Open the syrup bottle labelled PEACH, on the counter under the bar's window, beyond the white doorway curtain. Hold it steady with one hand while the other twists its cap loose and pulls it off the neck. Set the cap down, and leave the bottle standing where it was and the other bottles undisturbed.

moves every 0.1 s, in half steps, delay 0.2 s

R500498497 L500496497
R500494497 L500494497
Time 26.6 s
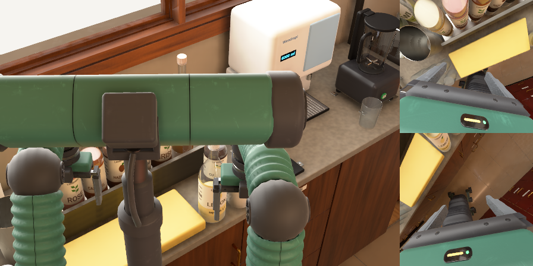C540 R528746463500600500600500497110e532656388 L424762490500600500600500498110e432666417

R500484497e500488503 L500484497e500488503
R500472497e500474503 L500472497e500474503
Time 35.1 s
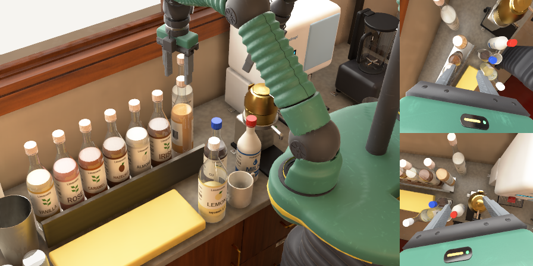C540 R537731598468593517547500588092e613625554 L488728580500600499569500428060e526641516

R390584499510468530500 L504520558500594500500
R402582498508468531500 L504520550500594500500
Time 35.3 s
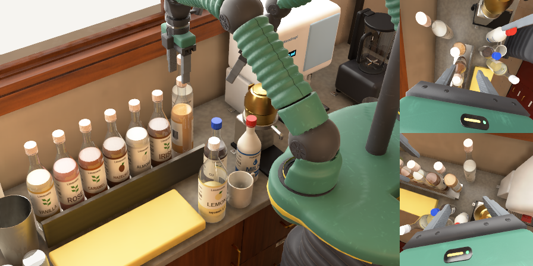C540 R524740598458589517536500593092e606632560 L488730587500600500541500409060e524647520

R425576498505470528500 L504518538503592500500
R448566498504472527500 L506514525503590500500
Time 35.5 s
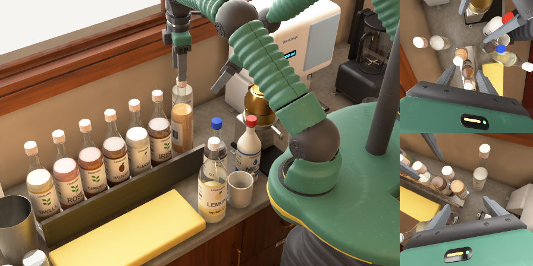C540 R512749598448584514525500597092e601641570 L488733593500600499508499400060e523654525

R472548497503478523500 L506510511501576501500
R489532497501484518500 L506506503501558501500
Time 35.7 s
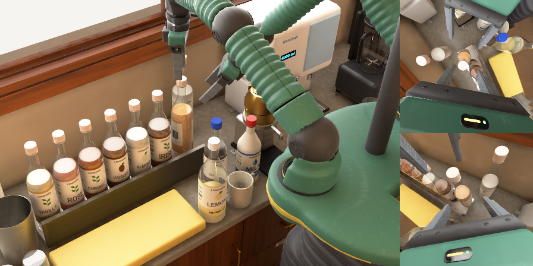C540 R504757598440579509514500599092e601651579 L488735597500600500474500403060e522658526

R500518497503490511500 L504502499501536501500
R503506497501494507500 L503498497500518500500
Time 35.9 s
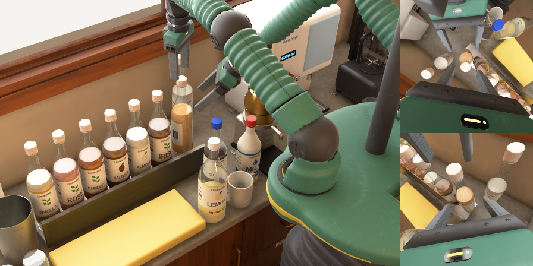C540 R502762598434575505507500600092e604658586 L488736598500600500450500413060e521659527

R501500496 L503496497500508500500
hold
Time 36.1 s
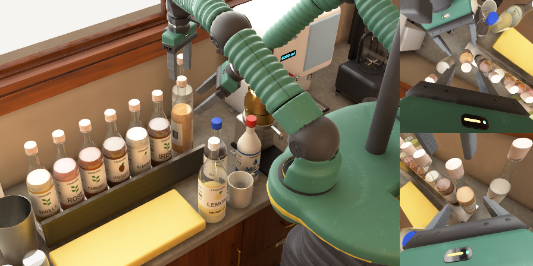C540 R502764598431573503505500600092e604659587 L488737598500600500442500419060e521659527

L503498497
hold
